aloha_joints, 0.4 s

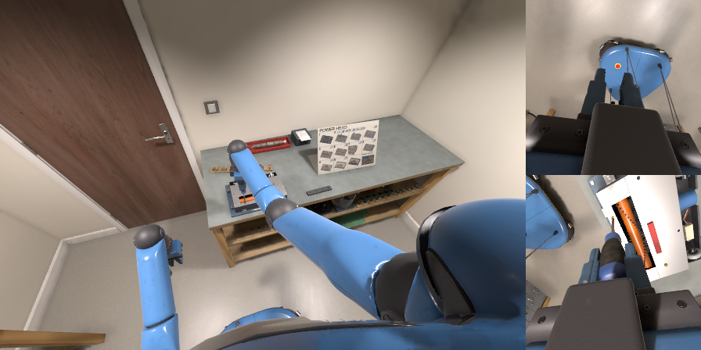R joints -13 44 53 0 -98 -62, 664 -81 1057, 0 -1 -100, 97 -26 0, 30. L joints 3 -2 114 0 -112 -3, 414 235 1005, 0 0 -100, 0 -100 0, 22. Torso joints 844. Base. Head -16 49. Camera 104 -21 1767, 63 -18 -76, -28 -96 0
[0.056, -0.031, 1.984, -0.001, -1.950, -0.058, 0.23, -0.228, 0.773, 0.933, -0.006, -1.705, -1.080, 0.32, 0.844, 0.000, 0.000, 0.000, -0.279, 0.856]

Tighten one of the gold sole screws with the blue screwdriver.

[0.056, -0.030, 1.983, -0.001, -1.951, -0.058, 0.23, -0.227, 0.779, 0.916, -0.005, -1.699, -0.138, 0.00, 0.843, 0.000, 0.000, 0.000, -0.278, 0.856]
